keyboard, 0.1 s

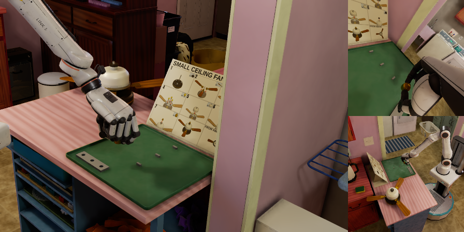R -141 676 1219, 1 100 -1, 91 -2 -42, 10, tips 24 44 154, 25 85 156, 9 64 89, -14 60 79, -31 60 72. Base. Camera 765, 2 42 91, 100 -6 0

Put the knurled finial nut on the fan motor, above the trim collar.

> a4 r7 w23 q4 x10
